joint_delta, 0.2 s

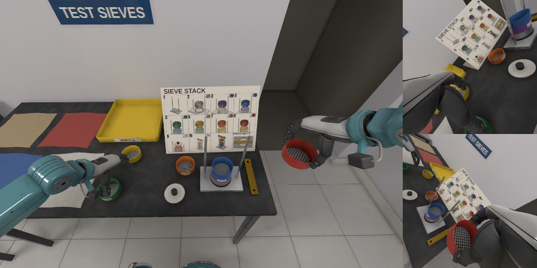R joints 23 56 -9 139 59 -90 26, 384 -258 1089, 0 0 -100, 92 38 0, 72, tips 15 5 124, 21 92 126, 5 92 125. L joints 4 54 -21 119 37 -57 20, 406 288 901, 0 0 -100, -95 31 0, 96, tips 15 12 123, 21 -106 124, 4 -106 125. Torso joints 393. Base. Head 0 48. Camera 120 0 1448, 67 0 -74, 0 -100 0

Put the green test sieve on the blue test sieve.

R405518536535474538508485t501524498i499486501m501490499 L459501534477466519546500t500500500i500500500m500500500 B500500500
